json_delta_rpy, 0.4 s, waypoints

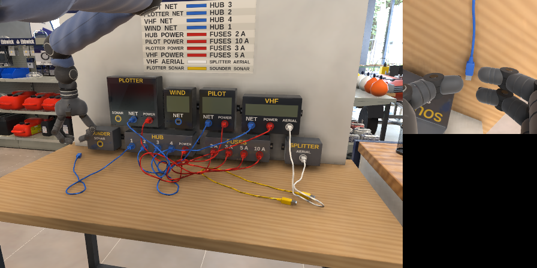R 814 221 70, 9 4 -100, -47 88 0, 17, tips 0 -20 159, 15 20 160, -15 20 160. Base. Camera -103 -538 413, 93 26 -28, 27 -96 0

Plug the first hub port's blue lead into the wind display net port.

{"arm": {"position": {"x": -1.0, "y": 0.6, "z": -62.0}, "rotation": {"roll": 0.0, "pitch": 0.2, "yaw": 1.0}, "grip": 0.16, "thumb": {"thumb_x": 0.0, "thumb_y": -4.0, "thumb_z": 0.0}, "index": {"index_x": 0.0, "index_y": 3.0, "index_z": 0.0}, "middle": {"middle_x": 0.0, "middle_y": 3.0, "middle_z": 0.0}}}
